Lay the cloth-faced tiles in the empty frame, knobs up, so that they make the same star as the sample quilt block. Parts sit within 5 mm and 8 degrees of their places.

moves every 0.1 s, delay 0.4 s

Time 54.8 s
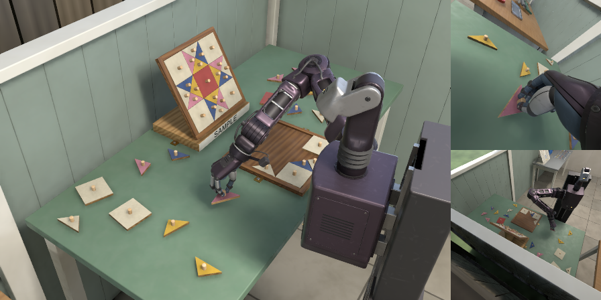C539 R505734497499600500411499454004t513530604i521547605m505547605r492534550l482534546e578672550

R541501542500484499500
R541500542500484499500
R538501540500484499500
R533504535500484499500
R525507527500486499500
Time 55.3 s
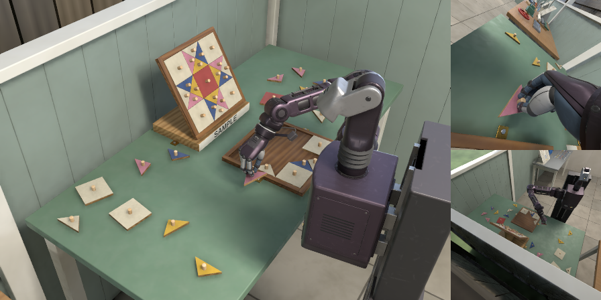C539 R526734519499600500427499432004t513530604i521547605m505547605r492534550l482534546e608681544

R516510517501489499500
R509511509501493499500
R503509503
R501506500
R500503500
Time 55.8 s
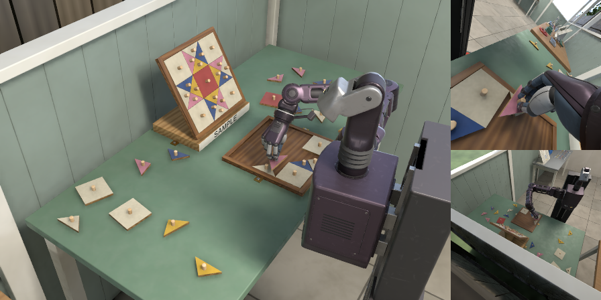C539 R542736536499600499447499415004t513530604i521547605m505547605r492534550l482534546e615683541

hold
R499500499
hold
hold
hold
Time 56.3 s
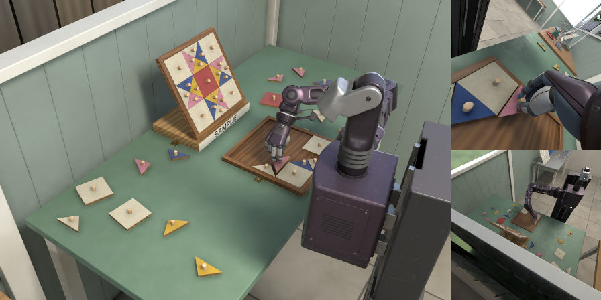C539 R544740538500600500451500413004t513530604i521547605m505547605r492534550l482534546e615683541

hold
hold
R498500499
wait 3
R499500499500499500500
R498501499500498500500
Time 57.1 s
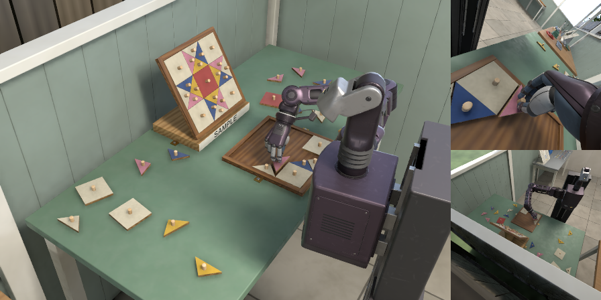C539 R544740538500600500451500413004t513530604i521547605m505547605r492534550l482534546e614683541

R498503499
R498504499
R499505499
R500505499
R500505499
R499506499
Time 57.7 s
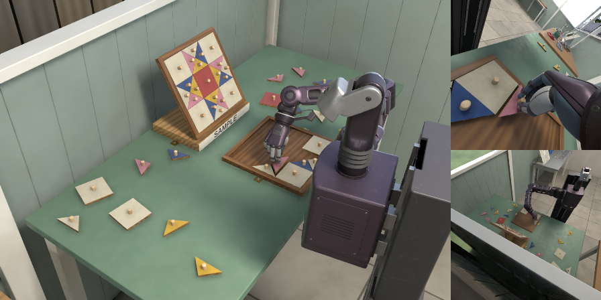C539 R543741538500600500452500412004t513530604i521547605m505547605r492534550l482534546e613683542

R499505497
R499503495
R500502495
hold
R500501499
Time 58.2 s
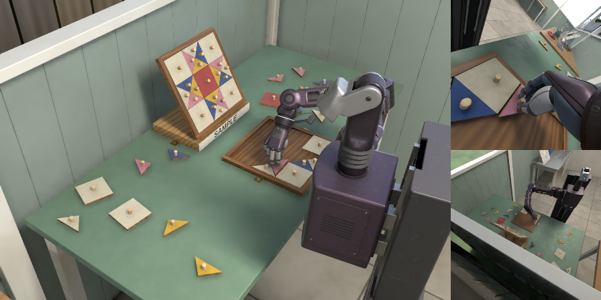C539 R543744538500600500452500412004t513530604i521547605m505547605r492534550l482534546e612683542

hold
hold
R499500499t501505499i499497499r500501499
R499499499t500502500i500499500m500499500r500501500
Rt500499500i500501500m500501500r500499500
Rt500497500i500503500m500504500r500499500
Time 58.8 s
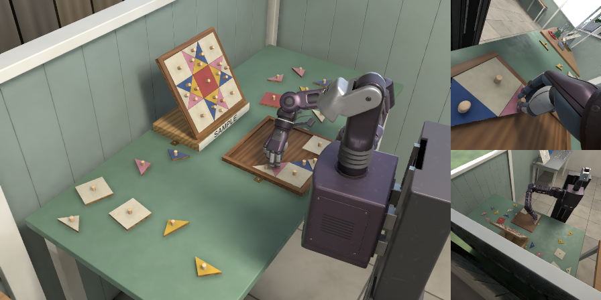C539 R543745536500600500452500412005t513529605i521547606m505547605r492535550l482534546e612683542

R500498500t500495500i500505500m500506500
R500496500t500492500i500511500m500510500r500500502l500500501
R499490499t500495500i499508500m500507500l500500502
R498485498i499504500m500503500l500500502
R491482495r500500502
R482482491500501500500l500500501
R467488484500503500500r500500502l500500501
R454495479500504500500r500500502
